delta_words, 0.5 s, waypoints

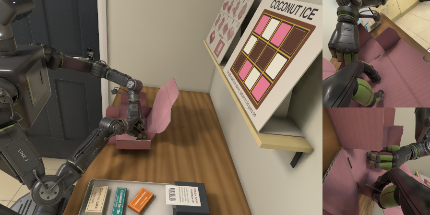R -17 648 814, 78 61 10, -11 -2 99, 0, tips 13 40 124, 23 52 124, 6 51 125, -10 42 56, -22 42 51. L -87 689 914, 2 100 0, -12 0 99, 25, tips 16 -27 123, 24 -66 125, 6 -69 125, -10 -40 65, -22 -40 58. Base. Camera 706, 5 51 86, 100 -10 0

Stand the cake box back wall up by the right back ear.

R left 14 down 19 near 2 tipnear 2 tipleft 14 open 1t507530486i497490495m499484491r500501500l501500500 L left 2 down 13 away 1 tipaway 0 open 5t499503501i500497501m500500500r500500500l500500500 B500500500
